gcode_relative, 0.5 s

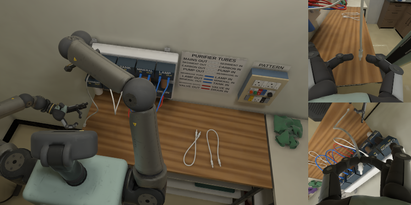R 512 105 540, 23 11 -97, 63 74 23, 0, tips 0 -9 129, 23 79 145, 0 8 131, -23 79 145. L 440 226 192, -9 -91 -41, -99 11 -2, 27, tips 0 23 129, 23 -103 129, 0 -22 130, -23 -102 129. Base. Camera -131 -267 1329, 56 8 -83, 16 -99 2

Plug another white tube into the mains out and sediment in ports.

T2 G91 G1 X-4.9 Y-31.7 Z-11.4 A-0.1 B0.0 C-0.5 S23.2
T2 M100 (thumb) 0.0 -2.4 -0.6
T2 M100 (middle) 0.0 2.6 -0.4
